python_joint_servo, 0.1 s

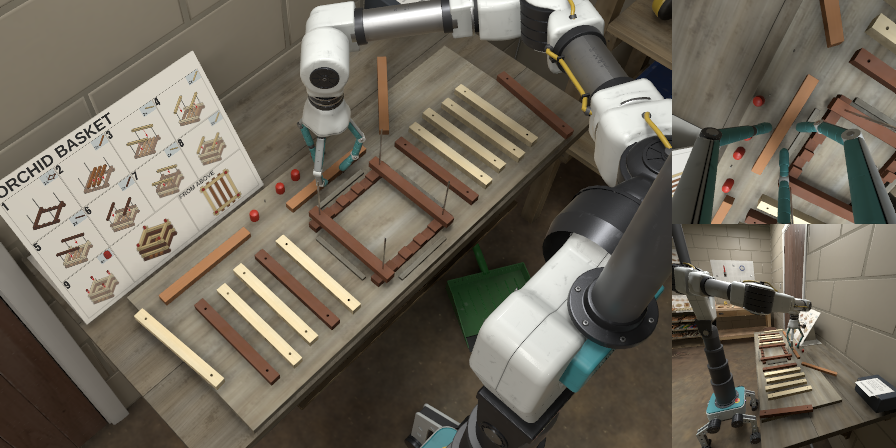R joints 78 40 -92 83 -99 79 45, 558 -158 58, 0 0 -100, -100 0 0, 42, tips 0 -28 199, 24 14 200, -24 14 200. Torso joints 461. Base. Camera -75 430 1264, 38 -36 -85, -70 -71 -1
arm.servo_j([1.360, 0.695, -1.602, 1.456, -1.721, 1.382, 0.778])
arm.gripper.move(0.042)
arm.move_thumb(0.000, -0.028, 0.199)
arm.move_index(0.024, 0.014, 0.200)
arm.move_middle(-0.024, 0.014, 0.200)
torso.move(0.461)
base.move(0.000, 0.000, 0.000)

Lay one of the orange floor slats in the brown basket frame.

arm.servo_j([1.358, 0.694, -1.603, 1.455, -1.722, 1.381, 0.780])
arm.move_thumb(0.000, -0.027, 0.200)
